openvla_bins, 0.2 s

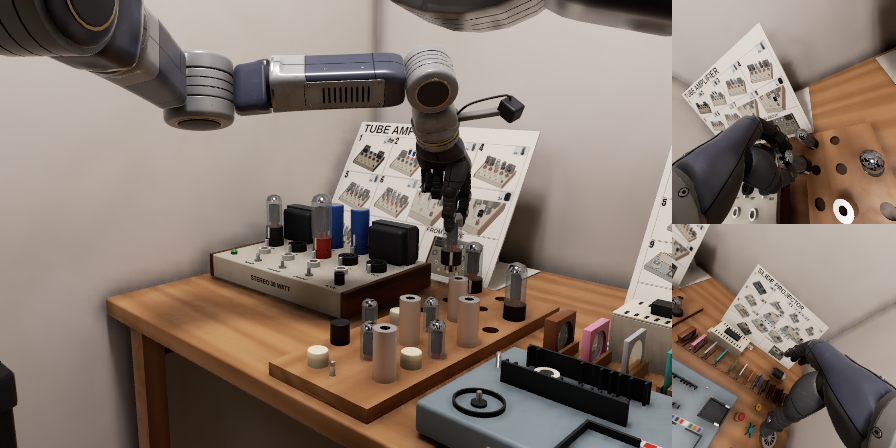R 402 -94 476, 0 98 22, 69 -15 71, 96, tips 15 -12 123, 21 106 124, 4 106 125, -13 107 122, -28 104 102. L 176 -7 942, 0 98 22, -37 20 -91, 22, tips 15 -27 124, 24 -64 125, 6 -64 125, -10 -41 58, -21 -40 53. Base. Camera 342, 0 -98 -22

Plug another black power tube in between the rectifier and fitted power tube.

128 128 128 128 128 128 255 128 128 128 128 128 128 128 128 128 128 128 128 128 128 128 125 92 123 128 130 128 20 128 128 128 128 128 128 128 128 128 128 128 128 128 127 127 128 128 128
